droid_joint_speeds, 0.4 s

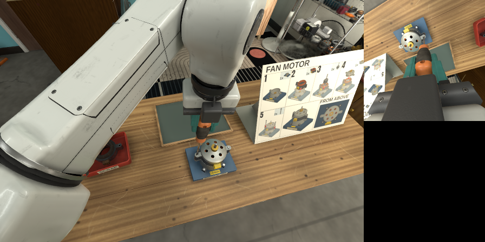R joints -71 82 80 117 -86 -101 147, 701 91 264, 2 -1 -100, 19 98 0, 31. Torso joints 487. Base. Head -12 56. Camera 512 181 576, 55 -11 -83, -20 -98 0

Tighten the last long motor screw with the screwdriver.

[0.01, -0.01, -0.05, 0.00, 0.01, -0.06, -1.24, 1.00, 0.000, 0.000, 0.000, 0.000, 0.00, 0.00]
